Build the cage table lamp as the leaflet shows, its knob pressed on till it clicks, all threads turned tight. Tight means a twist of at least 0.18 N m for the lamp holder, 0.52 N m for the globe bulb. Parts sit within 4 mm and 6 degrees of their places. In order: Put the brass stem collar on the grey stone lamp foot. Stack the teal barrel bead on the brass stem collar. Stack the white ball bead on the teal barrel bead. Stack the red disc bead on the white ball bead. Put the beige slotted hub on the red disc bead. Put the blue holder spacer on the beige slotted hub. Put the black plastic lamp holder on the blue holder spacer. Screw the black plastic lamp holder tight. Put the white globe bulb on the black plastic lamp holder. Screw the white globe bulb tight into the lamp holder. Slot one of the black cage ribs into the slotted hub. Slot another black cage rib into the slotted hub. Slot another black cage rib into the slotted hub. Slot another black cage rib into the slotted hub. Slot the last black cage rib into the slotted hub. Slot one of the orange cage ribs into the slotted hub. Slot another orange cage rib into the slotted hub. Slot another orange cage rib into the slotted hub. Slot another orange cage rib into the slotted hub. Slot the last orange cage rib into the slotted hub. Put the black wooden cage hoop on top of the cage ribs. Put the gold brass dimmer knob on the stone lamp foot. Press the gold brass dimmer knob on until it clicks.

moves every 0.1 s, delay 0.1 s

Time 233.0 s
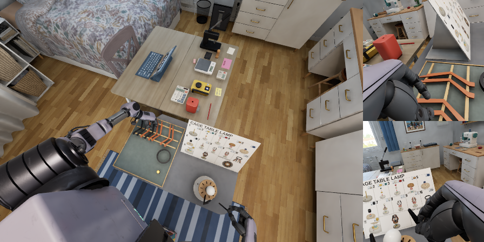C567 R551676215455572552574498567000t515541624i521555625m505555625r488543556l472541550e510622107 L446727333508596472405499469006t515468624i522439625m505457574r489460566l473462559e394635282 E544567

L493522505522504502500
L497521502513502501500
L499513502506501501500
L500505501502500500500
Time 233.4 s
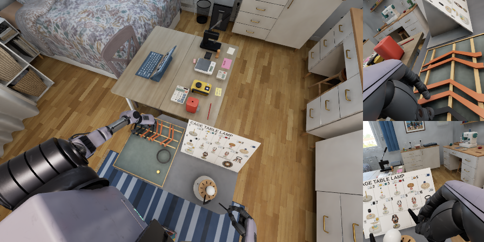C567 R551676215455572552574498567000t515541624i521555625m505555625r488543556l472541550e509622107 L443736336505600499403505475006t515468624i522439625m505457574r489460566l473462559e394637276 E544567

hold
L500500499
R499500501 L500501499
R494501507501500499500 L498507498
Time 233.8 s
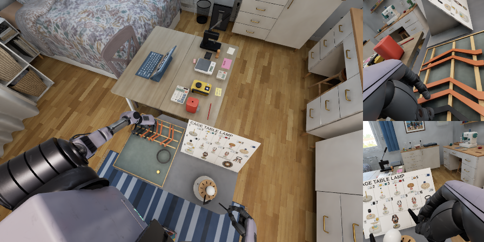C567 R551676215455572552574498567000t515541624i521555625m505555625r488543556l472541550e509622107 L443737337505600500403505475006t515468624i522439625m505457574r489460566l473462559e394638275 E544567

R487503514 L497512498
R482504518502500499500 L497514499
R482505518503500498500 L499513499
R488507513 L500512499
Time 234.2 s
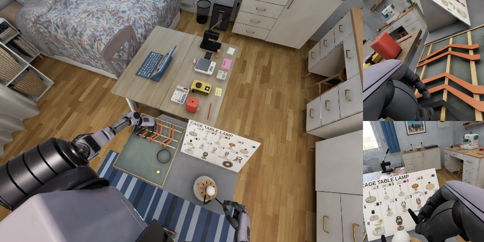C567 R545677221456572554574495567000t515541624i521555625m505555625r488543556l472541550e497629116 L442742336505600500403505475006t515468624i522439625m505457574r489460566l473462559e397639276 E544567

R494509507 L500509499t500498500i500501500
R499506502 Lt500494500i500505500
R500502500
Lt500495500i500505500
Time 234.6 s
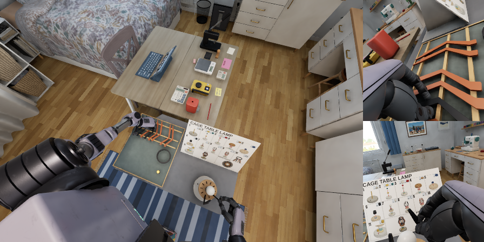C567 R542680224457571555574493567000t515541624i521555625m505555625r488543556l472541550e489632124 L442745336505600500403505475001t515465625i521442626m505457574r489460566l473462559e401640277 E544567

Lt500496498i500505498r500500499
Lt502485494i499515493m500500498r500500497l500500498
Lt503475489i498524488m500500497
Lt504472488i498525487m500500497r500500497l500500497
